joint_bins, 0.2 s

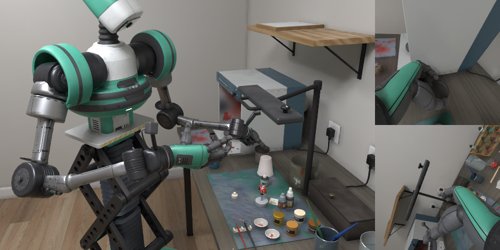R joints 10 32 -8 112 -75 50 -133, 452 -73 366, -19 97 15, 94 23 -26, 96, tips 15 -12 123, 21 106 124, 4 106 125, -13 107 122, -28 104 102. L joints -6 15 3 105 -40 -96 146, 374 478 96, 51 49 -71, 70 -71 2, 34, tips 15 -13 125, 15 -79 125, 6 -44 74, -10 -40 66, -21 -39 60. Torso joints 327. Camera 890 -748 708, -56 74 -37, 81 59 -4

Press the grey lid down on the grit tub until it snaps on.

128 128 128 128 128 128 128 255 128 128 128 128 128 128 128 128 128 128 128 128 128 128 128 128 128 128 128 128 128 128 54 128 124 128 128 133 128 128 128 128 128 128 128 128 128 128 128
